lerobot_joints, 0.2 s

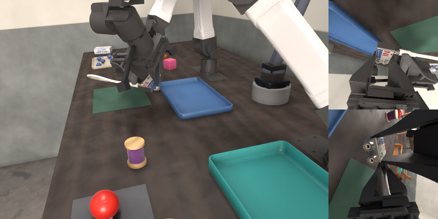R joints 12 5 144 -23 48 67, 372 -88 812, 45 77 -44, 28 35 89, 12. L joints 45 41 60 77 52 -89, 333 -69 819, -42 -46 -78, 73 -69 2, 34. Camera 438 555 1037, -19 -88 -44, -97 24 -6
{"right_j1.pos": 11.8, "right_j2.pos": 4.5, "right_j3.pos": 144.4, "right_j4.pos": -22.6, "right_j5.pos": 48.4, "right_j6.pos": 67.5, "right_grip.pos": 16, "left_j1.pos": 44.5, "left_j2.pos": 41.3, "left_j3.pos": 60.1, "left_j4.pos": 76.6, "left_j5.pos": 51.6, "left_j6.pos": -88.6, "left_grip.pos": 46}

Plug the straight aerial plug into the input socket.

{"right_j1.pos": 11.6, "right_j2.pos": 4.5, "right_j3.pos": 144.4, "right_j4.pos": -22.7, "right_j5.pos": 48.1, "right_j6.pos": 67.4, "right_grip.pos": 2, "left_j1.pos": 44.6, "left_j2.pos": 41.3, "left_j3.pos": 59.9, "left_j4.pos": 76.5, "left_j5.pos": 51.6, "left_j6.pos": -88.6, "left_grip.pos": 32}
